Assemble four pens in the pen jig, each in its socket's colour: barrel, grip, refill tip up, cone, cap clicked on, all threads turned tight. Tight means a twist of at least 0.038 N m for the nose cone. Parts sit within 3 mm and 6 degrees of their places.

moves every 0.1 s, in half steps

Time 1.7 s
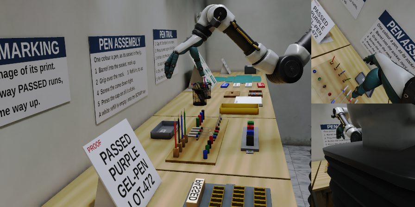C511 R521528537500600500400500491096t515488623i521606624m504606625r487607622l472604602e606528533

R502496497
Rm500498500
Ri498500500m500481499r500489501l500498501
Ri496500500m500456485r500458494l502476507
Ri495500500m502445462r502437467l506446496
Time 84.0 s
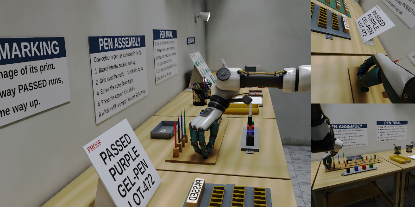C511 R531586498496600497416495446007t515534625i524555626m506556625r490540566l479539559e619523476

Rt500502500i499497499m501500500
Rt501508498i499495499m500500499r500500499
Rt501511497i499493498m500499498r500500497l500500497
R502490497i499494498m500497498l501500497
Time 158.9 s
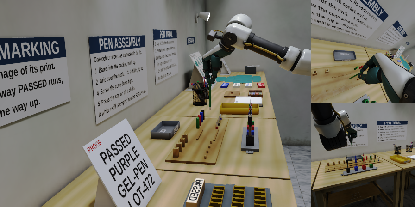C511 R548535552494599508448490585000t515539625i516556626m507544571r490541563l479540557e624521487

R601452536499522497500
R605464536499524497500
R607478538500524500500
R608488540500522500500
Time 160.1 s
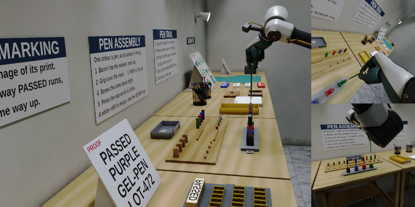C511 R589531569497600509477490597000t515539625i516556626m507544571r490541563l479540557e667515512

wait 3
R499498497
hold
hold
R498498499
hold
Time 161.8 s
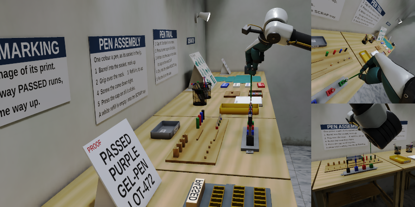C511 R589533569497600509477490597000t515539625i516556626m507544571r490541563l479540557e666517511

R500510500
R500508500
R500504500
R501502498
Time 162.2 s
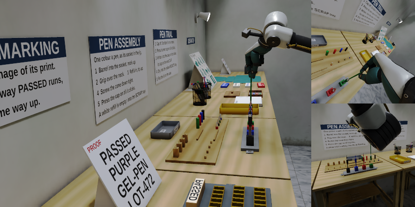C511 R589536569497600509477490597000t515539625i516556626m507544571r490541563l479540557e667518510

hold
hold
hold
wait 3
R499514497
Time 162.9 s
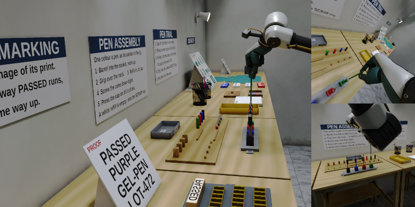C511 R589536569497600509477490597000t515539625i516556626m507544571r490541563l479540557e667517510

R499534497
R499560497498502499500
R498576499
R499582497499500497500
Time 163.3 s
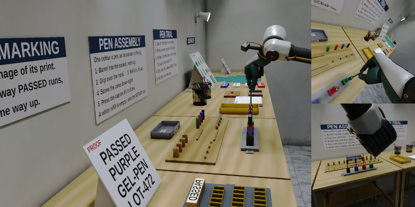C511 R589547569497600508477491597000t515539625i516556626m507544571r490541563l479540557e666522505

R499574497
R499556497
R501536498
R501516498
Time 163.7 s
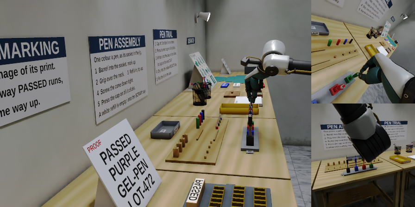C511 R589560569498600508477492597000t515539625i516556626m507544571r490541563l479540557e665525500

hold
R499498497
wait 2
Rt501502499i500498499
Rt500499500i500499500
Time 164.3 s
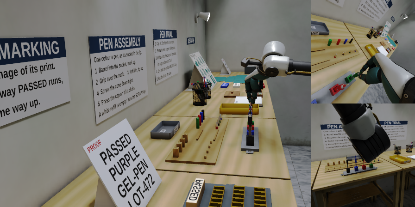C511 R589561569498600508477491597000t515539625i516556626m507544571r490541563l479540557e665526500

Rt500498500i500502500
Rt500496500i500504500
Rt500489500i499510500m500500501r500500501l500500501
Rt500491500i499508500m500500502r500500502
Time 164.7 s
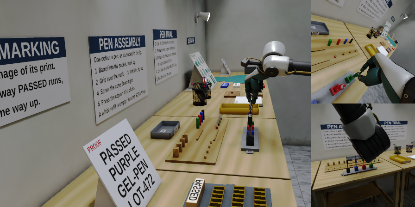C511 R589561569498600508477491597006t515532625i516562626m507544572r491541563l479540557e665526500

Rt500494500i499504500l500500502
Rt500499500m500500502
Rr500499501l500499501
hold
R499490497
R499478497
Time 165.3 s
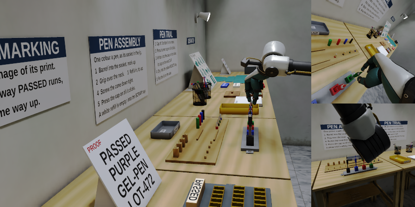C511 R589561569498600508477491597010t515529625i515564626m507544574r491540566l479539559e665526500

R501460498
R500444500
R500440500
R499452497
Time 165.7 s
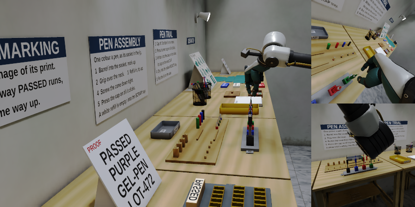C511 R589551569498600508477491597010t515529625i515564626m507544574r491540566l479539559e666523504

R499468497
R499484497
hold
hold
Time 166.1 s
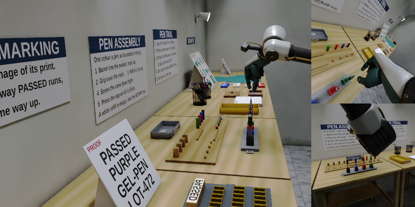C511 R589548569498600508477491597010t515529625i515564626m507544574r491540566l479539559e666522505

hold
Rt500499500i500502500m500500501
Rt499491501i500512502m499501509
Rt499476502i502526502m498514535
Rt500465499i505533499m497540547
Rt501468497i505527497m499557538
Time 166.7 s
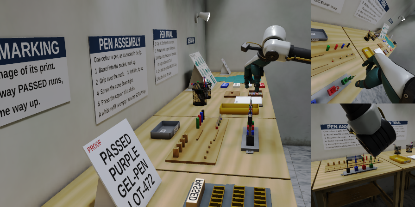C511 R589548569498600508477491597050t514508627i517589628m505556609r491540566l479539559e666522505

Ri507517496m502543516
Rm502524502
Rm502511500
hold
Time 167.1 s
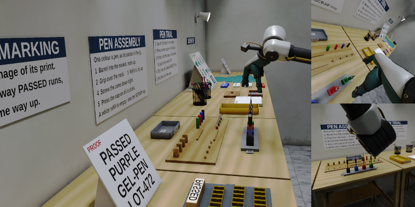C511 R589548569498600508477491597096t515488623i524602625m506602625r491540566l479539559e666522505

Ri500504499
B499498502
B497496504
B495494507
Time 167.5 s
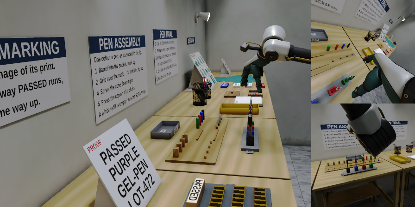C511 R589548569498600508476491597096t515488623i524606624m507606625r491540566l479539559e666522506

B494491509
B492489511
B490487513
B489485516
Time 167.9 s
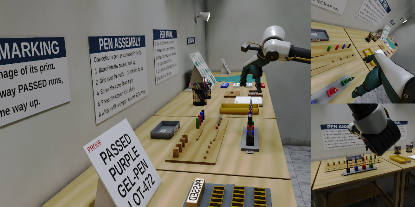C511 R588548571498600508473491596096t515488623i524606624m507606625r491540566l479539559e668522510

B488483518
B487482520
B486480522
B484477524
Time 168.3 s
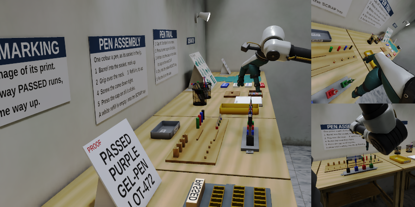C511 R587548572497600508467491594096t515488623i524606624m507606625r491540566l479539559e670522516

B483476525
B482474527
B481472529
B479471530
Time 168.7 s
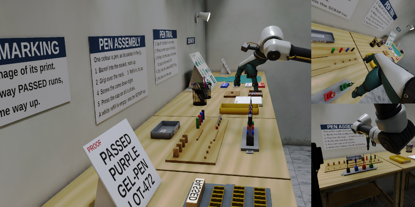C511 R585548574497600508461491592096t515488623i524606624m507606625r491540566l479539559e672522526

B478470532
B478469533
B477467535
B477466536
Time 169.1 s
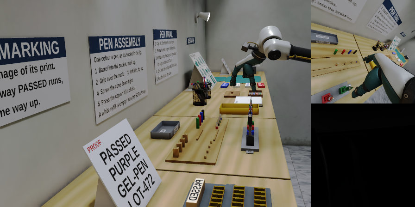C511 R583547577496600508452491587096t515488623i524606624m507606625r491540566l479539559e674522537

B476465536
B475464537
B475464538
B475464538
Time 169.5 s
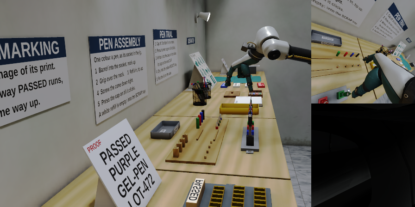C511 R579548579495600507442491581096t515488623i524606624m507606625r491540566l479539559e674522550

B474463539
B474462539
B474462539
B474462539
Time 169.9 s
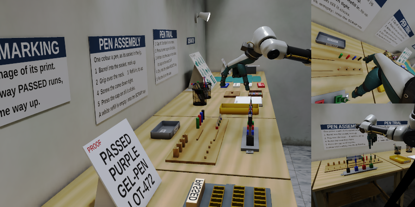C511 R575547582494600506432491572096t515488623i524606624m507606625r491540566l479539559e673522564

B474462540
B475463539
B475463539
B475464538
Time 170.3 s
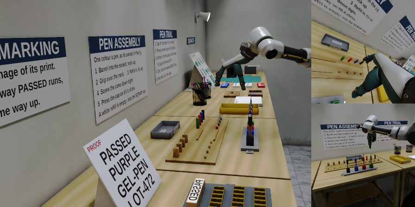C511 R570547583493600506423491564096t515488623i524606624m507606625r491540566l479539559e670522578

B475465537
B476465537
B477466536
B477467534
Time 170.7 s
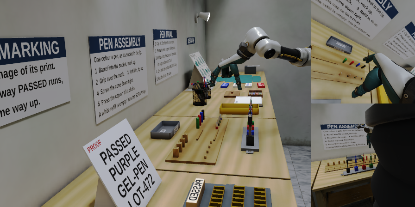C511 R567547584493600505417491556096t515488623i524606624m507606625r491540566l479539559e666522590

B478468533
B479470532
B480472530
B480472529
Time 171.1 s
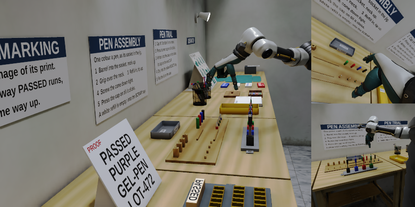C511 R563548585492600504412491546096t515488623i524606624m507606625r491540566l479539559e661522601

B482474527
B483476525
B484478523
B485479522
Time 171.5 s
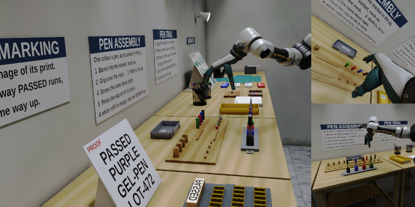C511 R560548586492600504408491539096t515488623i524606624m507606625r491540566l479539559e657522609

B487481520
B488483518
B489486515
B491488513
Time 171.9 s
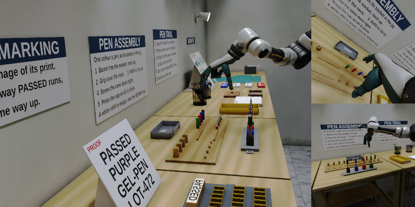C511 R557548586492600503406491534096t515488623i524606624m507606625r491540566l479539559e653522614

B493490511
B494491509
B495494507
B497496505
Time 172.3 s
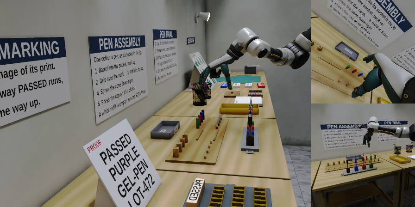C511 R556548585492600503405491531096t515488623i524606624m507606625r491540566l479539559e651522617

hold
hold
hold
hold
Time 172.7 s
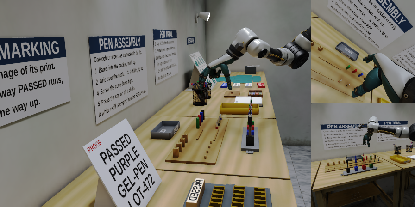C511 R556547585492600503405491531096t515488623i524606624m507606625r491540566l479539559e651522617

R503512502500494500500t500510501i500492501m500494500
R506530506500486500500t500516501i500486501m500488500
R509554511501476498500t500515501i500486501m500488500
R509566511499468497500t499512500i500489500m500488500
